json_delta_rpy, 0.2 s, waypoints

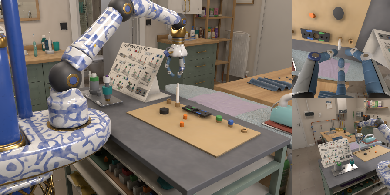R 631 66 174, 1 1 -100, 27 96 1, 23, tips 0 -19 146, 17 10 146, -17 10 146. Base. Camera -250 -947 503, 54 78 -32, 82 -57 0

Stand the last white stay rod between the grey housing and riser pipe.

{"arm": {"position": {"x": 3.3, "y": -5.1, "z": -6.6}, "rotation": {"roll": 0.0, "pitch": 0.0, "yaw": 0.2}, "thumb": {"thumb_x": 0.0, "thumb_y": -0.1, "thumb_z": 0.0}, "index": {"index_x": -0.5, "index_y": -0.3, "index_z": 0.0}, "middle": {"middle_x": 0.5, "middle_y": -0.3, "middle_z": -0.1}}, "base": {"forward": 0.0, "left": 0.1, "turn_left": 0.0}}
